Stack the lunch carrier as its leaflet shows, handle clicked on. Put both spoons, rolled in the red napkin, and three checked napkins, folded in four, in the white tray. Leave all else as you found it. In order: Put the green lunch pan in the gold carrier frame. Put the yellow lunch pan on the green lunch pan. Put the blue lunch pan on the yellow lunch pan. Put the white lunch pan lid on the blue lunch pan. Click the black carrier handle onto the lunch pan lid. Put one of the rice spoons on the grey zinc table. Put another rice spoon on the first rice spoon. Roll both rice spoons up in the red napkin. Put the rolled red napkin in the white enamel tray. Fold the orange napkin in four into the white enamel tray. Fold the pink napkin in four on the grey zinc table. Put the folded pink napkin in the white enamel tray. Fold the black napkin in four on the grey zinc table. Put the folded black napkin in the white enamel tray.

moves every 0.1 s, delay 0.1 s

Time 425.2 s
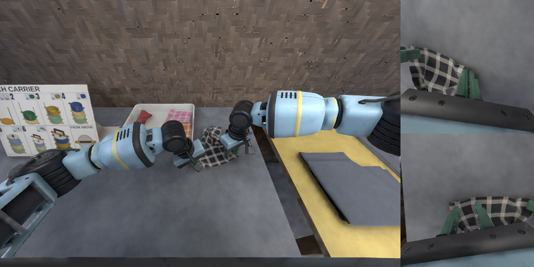C546 R533622332500600500412500452035e595541293 L500624321532594511412534468002e410577288 E500546

R500510499
R500507500
R500507500
R500507500
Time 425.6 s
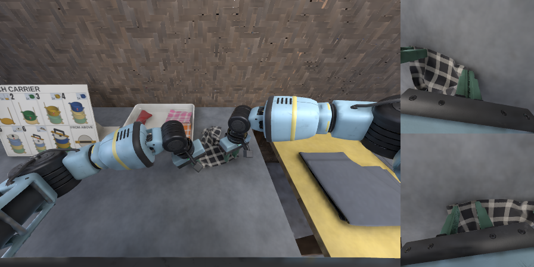C546 R533626332500600500412500452035e594543293 L500624321532594511412534468002e410577288 E500546

R500507500
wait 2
L500500500
hold
R500503500500500500497
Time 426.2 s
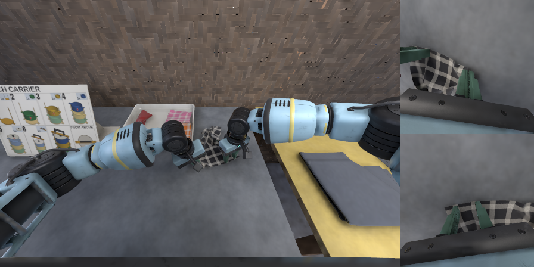C546 R533627332500600500412500452035e594544293 L500624321532594511412534468002e410577288 E500546

hold
hold
hold
R500502499499500501494
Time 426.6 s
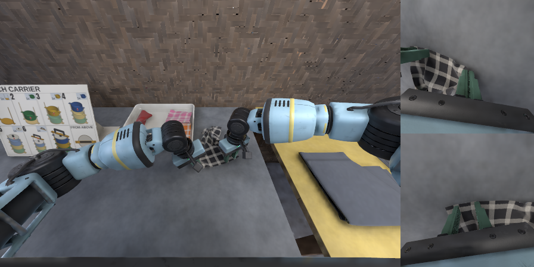C546 R533627332501600501412501452032e594544293 L500624321532594511412534468002e410577288 E500546

hold
hold
hold
R500503500500500500496
hold
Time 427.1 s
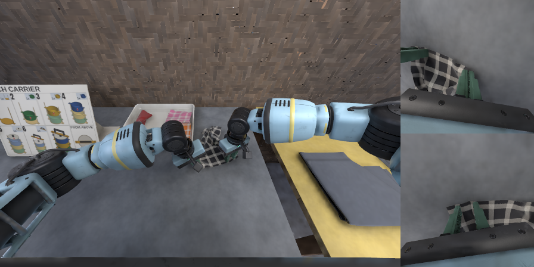C546 R533627332500600500412500452022e594544293 L500624321532594511412534468002e410577288 E500546

hold
R500503499499500501495
hold
hold
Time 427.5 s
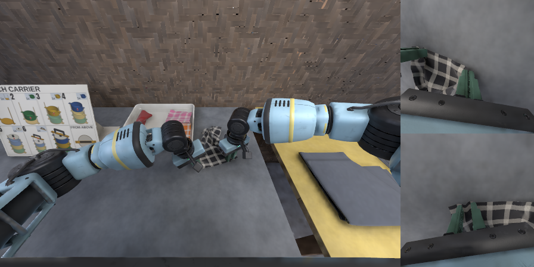C546 R533627332500600500412500452017e594544293 L500624321532594511412534468002e410577288 E500546

hold
R500503499500500500495
hold
hold
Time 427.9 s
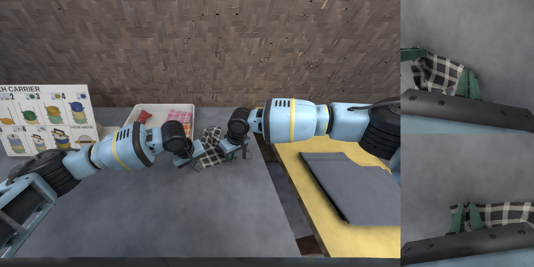C546 R533627332500600501412501452012e594544293 L500624321532594511412534468002e410577288 E500546

hold
R500503500499500500496
hold
hold
hold
